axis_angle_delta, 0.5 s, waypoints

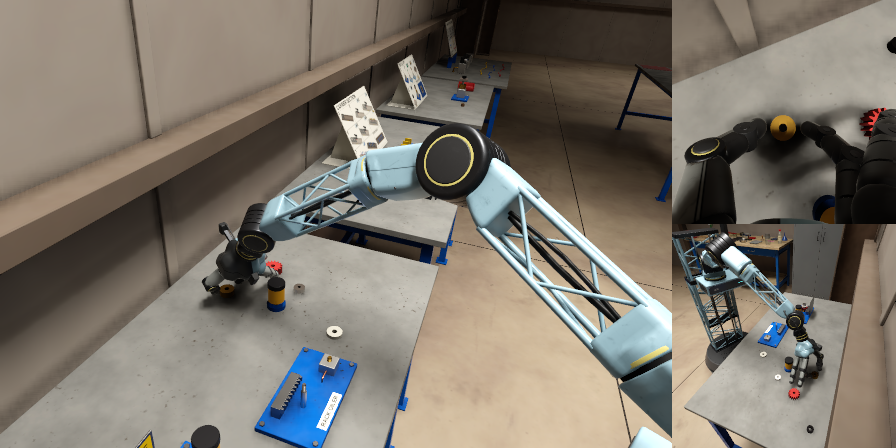R 1050 11 37, 54 -1 -84, -4 -100 -1, 46, tips 0 -36 176, 30 122 159, 0 33 178, -30 125 157. Base. Camera 188 527 773, 60 -63 -49, -70 -71 6

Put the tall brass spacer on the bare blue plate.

position: 0.0 0.0 -1.6; rotation: -0.31 -0.95 0.08 0.5; gripper: 4.6; thumb: 0.0 0.0 0.0; index: 0.0 0.3 -0.2; middle: 0.0 0.0 0.0; ring: 0.0 0.0 0.0
base: 0.0 0.0 0.0
